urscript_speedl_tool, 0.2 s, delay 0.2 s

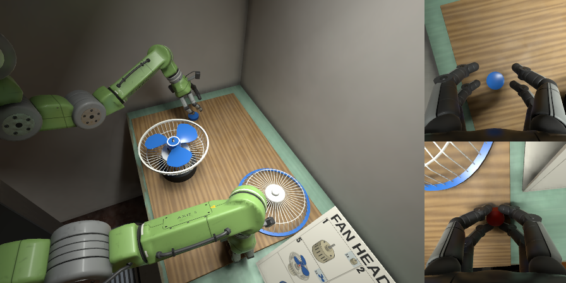R 65 688 190, 0 100 0, 29 0 -96, 9, tips 19 -12 146, 18 13 146, -18 12 146, -18 -10 146. L -75 641 748, 44 90 4, 8 0 -100, 57, tips 19 37 147, 18 -37 147, -18 -37 147, -18 37 146. Base. Camera 1505, -1 76 64, 100 1 0

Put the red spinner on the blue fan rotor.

speedl(in_tool([0.000, 0.001, -0.062, 0.00, 0.00, 0.00]), a=5) # right
rq_move(255) # right
set_thumb([0.000, 0.000, 0.000]) # right
set_index([0.000, 0.000, 0.000]) # right
set_middle([0.000, 0.000, 0.000]) # right
set_ring([0.000, 0.000, 0.000]) # right
speedl(in_tool([0.000, 0.000, 0.000, 0.00, 0.00, 0.00]), a=5) # left
rq_move(139) # left
set_thumb([0.000, 0.000, 0.000]) # left
set_index([0.000, 0.000, 0.000]) # left
set_middle([0.000, 0.000, 0.000]) # left
set_ring([0.000, 0.000, 0.000]) # left
set_base([0.000, 0.000, 0.00])
